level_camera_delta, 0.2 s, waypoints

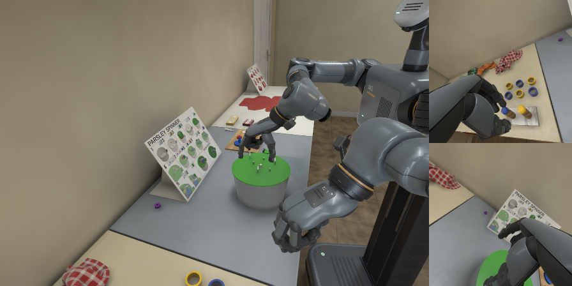R 107 395 639, -1 100 0, -90 -1 43, 53, tips 17 1 123, 28 98 125, 6 44 75, -13 40 67. L 131 374 300, 1 100 1, 99 -1 12, 23, tips 16 -27 124, 25 -67 125, 6 -67 125, -13 -40 66. Base. Camera 662, -4 47 88, 100 7 0

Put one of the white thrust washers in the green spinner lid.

R503513549500511500484t500512486i499488494m500500500r500500500 L500500501500500500500t500500500i500500500m500500500r500500499 B500500500
